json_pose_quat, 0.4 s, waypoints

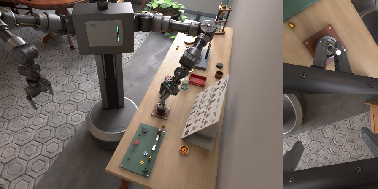R 458 -358 962, 0 0 -100, 83 -56 0, 110. L 422 329 856, 13 -48 -87, -96 -27 0, 14. Base. Camera 1272 42 1764, -70 12 -70, 14 99 3
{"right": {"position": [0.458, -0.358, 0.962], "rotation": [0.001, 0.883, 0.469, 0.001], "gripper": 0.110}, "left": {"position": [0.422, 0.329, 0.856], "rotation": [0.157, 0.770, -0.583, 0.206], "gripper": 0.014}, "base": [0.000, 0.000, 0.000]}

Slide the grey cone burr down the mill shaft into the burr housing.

{"right": {"position": [0.458, -0.358, 0.961], "rotation": [0.001, 0.886, 0.463, 0.002]}, "left": {"position": [0.423, 0.329, 0.823], "rotation": [0.155, 0.771, -0.581, 0.208], "gripper": 0.009}}
